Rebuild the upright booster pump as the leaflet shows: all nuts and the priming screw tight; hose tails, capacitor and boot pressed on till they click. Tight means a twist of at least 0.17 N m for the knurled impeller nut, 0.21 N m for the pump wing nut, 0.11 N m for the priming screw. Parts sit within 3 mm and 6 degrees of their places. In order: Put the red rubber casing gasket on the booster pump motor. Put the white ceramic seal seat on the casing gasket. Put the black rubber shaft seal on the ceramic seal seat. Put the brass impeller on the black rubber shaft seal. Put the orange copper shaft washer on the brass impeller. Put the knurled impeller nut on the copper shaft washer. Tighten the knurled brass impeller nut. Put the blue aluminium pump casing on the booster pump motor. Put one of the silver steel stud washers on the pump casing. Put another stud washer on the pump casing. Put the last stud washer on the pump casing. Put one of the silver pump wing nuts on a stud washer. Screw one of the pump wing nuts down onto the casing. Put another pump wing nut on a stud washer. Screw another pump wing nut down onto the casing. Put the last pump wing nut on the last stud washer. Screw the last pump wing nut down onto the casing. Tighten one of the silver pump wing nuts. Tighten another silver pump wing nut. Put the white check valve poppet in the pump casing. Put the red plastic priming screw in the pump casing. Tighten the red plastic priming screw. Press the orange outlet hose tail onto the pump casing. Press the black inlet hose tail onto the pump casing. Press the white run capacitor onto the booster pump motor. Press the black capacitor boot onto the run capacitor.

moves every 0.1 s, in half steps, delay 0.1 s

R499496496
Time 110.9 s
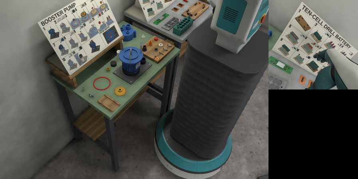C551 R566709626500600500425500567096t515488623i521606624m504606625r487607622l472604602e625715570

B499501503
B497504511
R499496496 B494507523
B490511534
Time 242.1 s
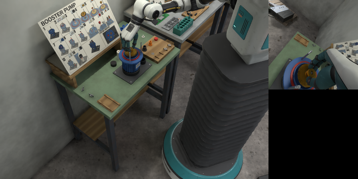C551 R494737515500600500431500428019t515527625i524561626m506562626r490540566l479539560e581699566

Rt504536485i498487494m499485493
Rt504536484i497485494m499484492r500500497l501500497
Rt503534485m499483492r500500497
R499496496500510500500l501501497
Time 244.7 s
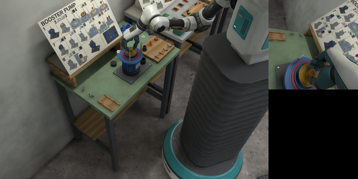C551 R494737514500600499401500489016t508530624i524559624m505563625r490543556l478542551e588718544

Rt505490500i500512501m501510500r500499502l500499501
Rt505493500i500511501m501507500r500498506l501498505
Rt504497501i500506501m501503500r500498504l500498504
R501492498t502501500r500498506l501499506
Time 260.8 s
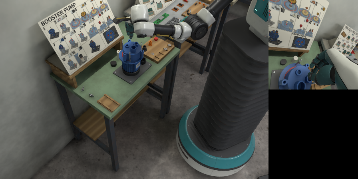C551 R494715514500600501473499596006t515540625i521566626m504556626r488574621l472568609e573697507

R504496499500486498500t500483500i500505500m500513500r500498500l501505500
R506498497497462494500t500471500i500519500m500527500r500512500l500516500
R508504497497442492500t500461499i500527500m500532500r500520501l500529498
R508510497495434493500t500461498i500532500m500533501r500532500l498527495
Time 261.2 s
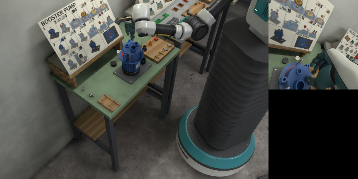C551 R494715514502600500459501591039t516521625i521575626m504574626r488577622l472577610e574699508

R506514497495432497500t500469495i500530495m500528498r500529497l500524491
R506514497496432499500t500481495m500521496l501514492
R506516497498434500500i500508496m500512496r500509497l501510494
R508514497498434502500i500507497l500506496
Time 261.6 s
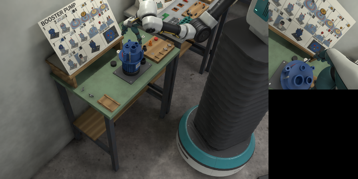C551 R495718513505600499424505565096t516484621i521606624m504608624r488610620l472604602e579706513

R508514497501434504500l500503498
R508514497501434508500l499503498
R508516497504434510500
R508518497506436509500
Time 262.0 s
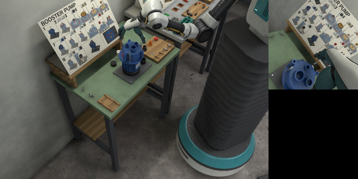C551 R496722513502600501404502526096t515483620i521609623m504611622r488612619l472608600e585712520

R508518497508440509500
R506520497508448509500
R504516497503464506500
R504508497501482504500
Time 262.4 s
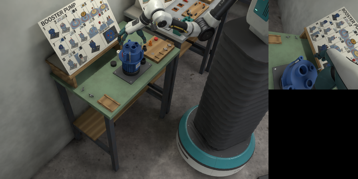C551 R496726513496600506401496488096t515482620i521609623m504611622r488612619l471609599e589717528

hold
hold
hold
R502496500
hold
